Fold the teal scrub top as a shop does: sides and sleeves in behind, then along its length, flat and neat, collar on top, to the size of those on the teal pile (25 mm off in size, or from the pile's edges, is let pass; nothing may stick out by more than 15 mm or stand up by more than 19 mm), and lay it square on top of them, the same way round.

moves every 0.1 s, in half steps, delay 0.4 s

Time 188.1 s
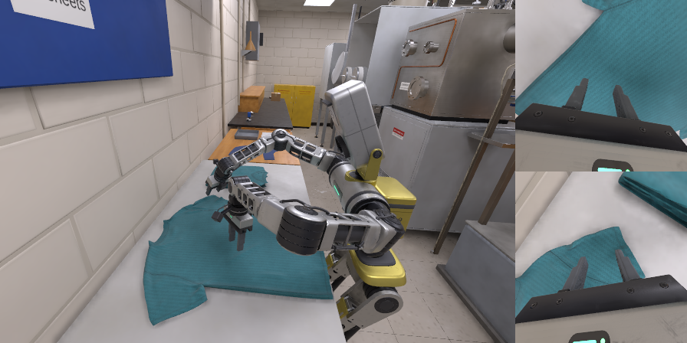C524 R448644508461583539572500570051e528577520 L487637407496600495445502584043e523573347

R494504507505490506500e504510514 L565498571508510486500
R493506508507490506500e504512514 L565500569508510486500
R493506508505492506500 L565500569508510486500
R496506507505492506500 L564500567508510488500
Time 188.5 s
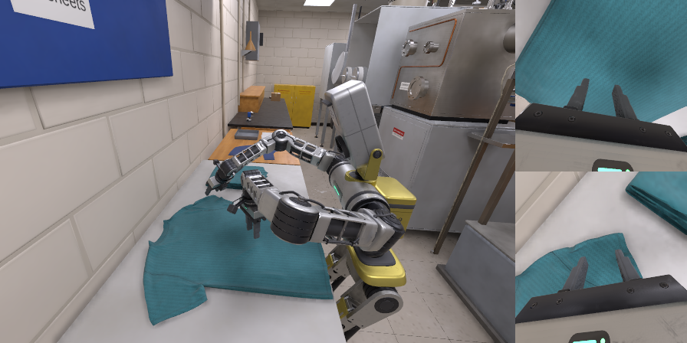C524 R446645509454580540566501575051e529578523 L502637423506600502452501588043e521572353

R495506509505494504500 L564502567508510488500
R495506509503494503500 L566506567506510487500
R498508508501496502500 L566508567506510487500
R499508510501496502500 L564510567506510487500
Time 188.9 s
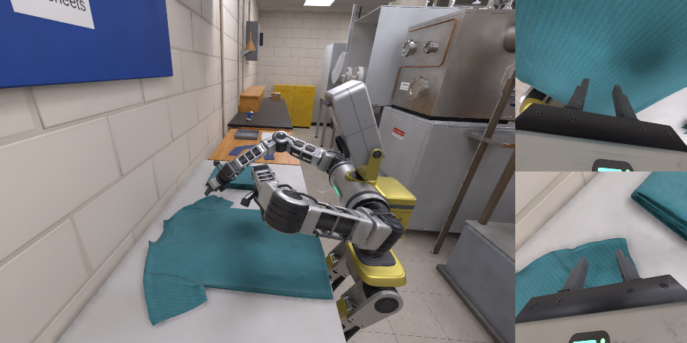C524 R444646511448576539561501579051e530580525 L516637438517598507459500591043e518573362

R497508510 L563512564506510487500e495514561
R499508510501498502500 L561514562504508487500e497516560
R501508511 L556516558504508487500e500520558
R500508513500500500500 L553516555503508488500
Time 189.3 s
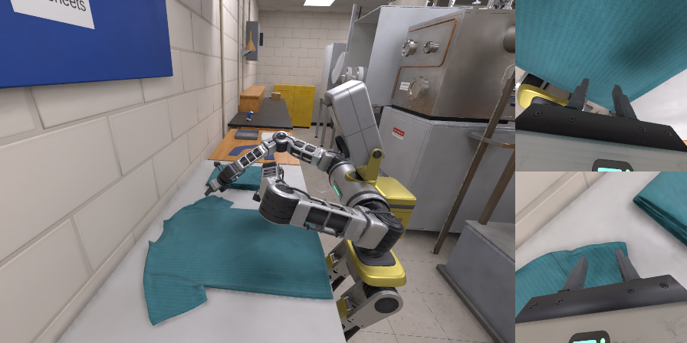C524 R444647513445574539558500582051e531581527 L530638453526596510466500594043e515576374

R500510515 L550518550503508490500
R501512517e503514511 L547518547504506493500
R503512518e506518516 L542518543504504493500
R501512517e504520514 L536518540502504492500
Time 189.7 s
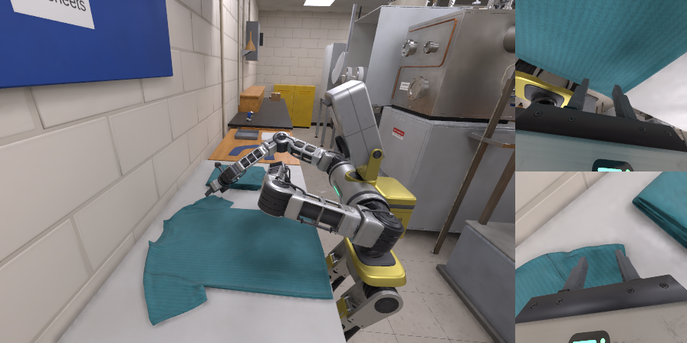C524 R444649515444573539557500582051e532582528 L542641466536593510472500596043e514579388

R500514513 L534520535502504494500
R500514513 L530518532501504496500
R502512509 L527518529501502496500
R501512504500500500497 L522518525
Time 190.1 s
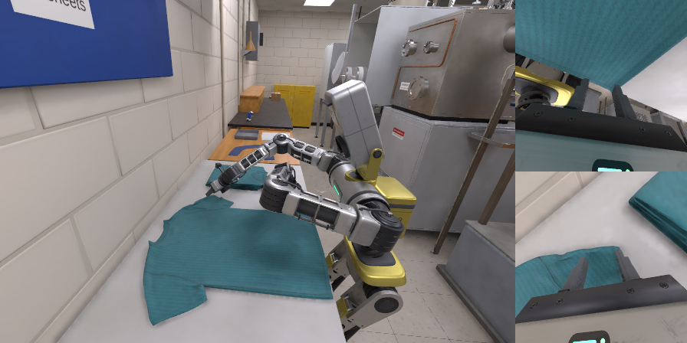C524 R444652518444573539557500582051e532584531 L552645476542590510476500597043e516584399

R500512500500500500497 L519518522501502498500
R500512500 L517516520
R500512500 L515516519
R501512498500500500496 L514518517
